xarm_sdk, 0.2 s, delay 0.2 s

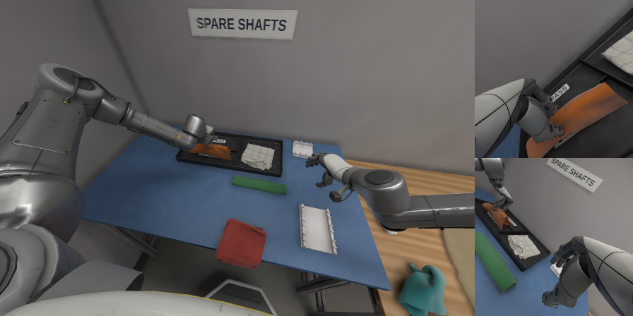R 547 -184 172, 31 12 -94, 87 35 34, 60, tips 12 13 134, 25 89 135, 7 89 136, -11 90 132. L 729 298 70, 4 11 -99, -100 1 -4, 14, tips 14 -26 135, 26 -55 136, 6 -58 139, -12 -55 129. Base. Head 12 46. Camera 136 17 634, 68 14 -72, 21 -98 0
right.set_servo_cartesian([546.9, -183.6, 172.2, 160.3, 0.2, 111.7])
right.set_gripper_position(491)
right.move_thumb(12.4, 12.7, 134.0)
right.move_index(24.6, 88.6, 135.3)
right.move_middle(6.5, 89.2, 135.8)
right.move_ring(-11.2, 89.8, 131.7)
left.set_servo_cartesian([729.5, 297.8, 70.4, -178.0, 6.5, -90.4])
left.set_gripper_position(118)
left.move_thumb(14.4, -26.1, 135.4)
left.move_index(25.9, -54.9, 136.0)
left.move_middle(6.5, -58.5, 139.3)
left.move_ring(-11.6, -55.1, 129.5)
base.move(0.0, 0.0, 0.0)
head.move(12.0, 45.9)

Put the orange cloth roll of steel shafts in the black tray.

right.set_servo_cartesian([546.4, -183.8, 172.5, 160.3, 0.2, 111.7])
right.set_gripper_position(496)
right.move_thumb(12.5, 12.7, 134.0)
right.move_index(24.6, 88.0, 135.5)
right.move_middle(6.5, 89.1, 135.8)
right.move_ring(-11.3, 90.0, 131.7)
left.set_servo_cartesian([730.8, 299.3, 67.1, -178.0, 7.6, -90.4])
left.set_gripper_position(0)
left.move_thumb(21.4, -75.6, 114.0)
left.move_index(18.1, -29.4, 123.3)
left.move_middle(5.6, -39.1, 128.3)
left.move_ring(-11.5, -54.0, 129.1)
